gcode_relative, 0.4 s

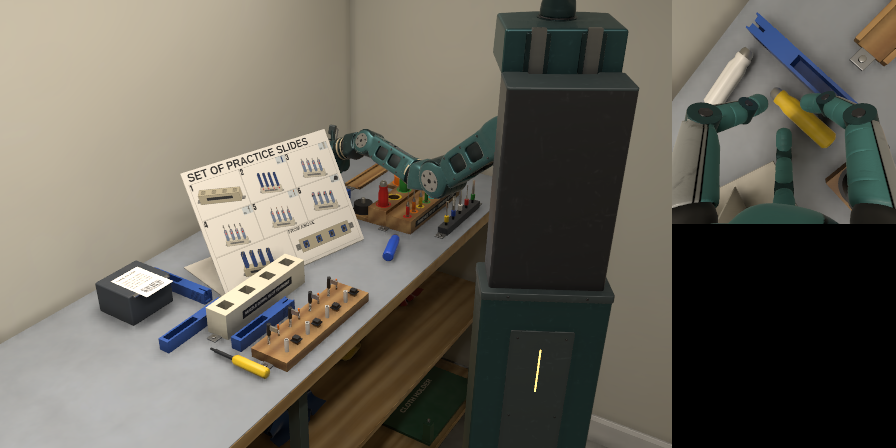R 578 482 70, 46 32 -83, -19 -88 -44, 39, tips 0 -27 152, 24 14 153, -24 14 152. Base. Camera -1316 272 922, 88 8 -46, 8 -100 -2

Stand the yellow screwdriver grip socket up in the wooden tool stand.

G91 G1 X-0.1 Y-0.8 Z-9.1
